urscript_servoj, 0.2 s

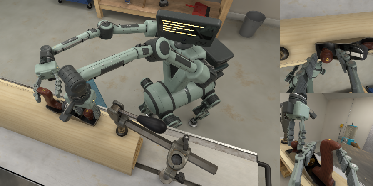R joints 102 12 -93 36 3 57 -80, 769 89 256, 16 99 3, 99 -16 1, 61. L joints 135 -13 134 42 48 105 35, 655 206 211, 5 -13 -99, 78 -62 12, 57. Torso joints 226. Camera 602 586 826, -22 -50 -83, -90 44 -2
servoj([1.7863, 0.2145, -1.6203, 0.6264, 0.0583, 0.9989, -1.3980]) # right
rq_move(121) # right
servoj([2.3611, -0.2255, 2.3471, 0.7312, 0.8347, 1.8261, 0.6188]) # left
rq_move(129) # left
set_torso([0.226])

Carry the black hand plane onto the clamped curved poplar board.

servoj([1.7846, 0.2517, -1.6145, 0.6712, 0.0586, 0.9898, -1.3945]) # right
servoj([2.3669, -0.2183, 2.3398, 0.7097, 0.8320, 1.8410, 0.6232]) # left
